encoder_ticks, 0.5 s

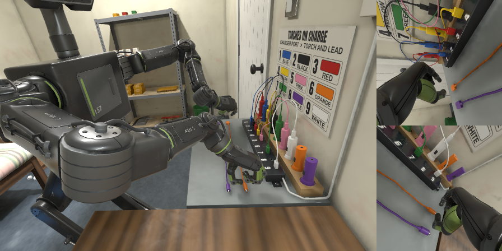R joints 83 25 -104 96 38 -71 75, 553 -78 823, 8 -19 -98, 99 15 5, 11, tips 17 28 107, 18 65 108, 6 43 74, -10 40 66, -21 39 60. L joints 100 44 -129 113 36 -94 84, 480 347 860, -6 64 -76, -96 -24 -12, 11, tips 15 -28 124, 15 -66 126, 6 -43 74, -10 -40 66, -22 -39 60. Torso joints 381. Base. Camera 523 -511 1241, -25 86 -44, 97 23 -11
2987,2329,869,3137,2479,1243,2896,11,17,28,107,18,65,108,6,43,74,-10,40,66,-21,39,60,3181,2549,579,3335,2457,978,3005,11,15,-28,124,15,-66,126,6,-43,74,-10,-40,66,-22,-39,60,381,0,0,2048

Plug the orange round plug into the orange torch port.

2989,2289,859,3115,2493,1212,2882,11,17,28,107,18,65,108,6,44,73,-10,40,66,-21,39,59,3106,2580,609,3314,2383,995,2912,11,15,-28,124,15,-66,126,6,-43,74,-10,-40,66,-21,-39,59,380,0,0,2048
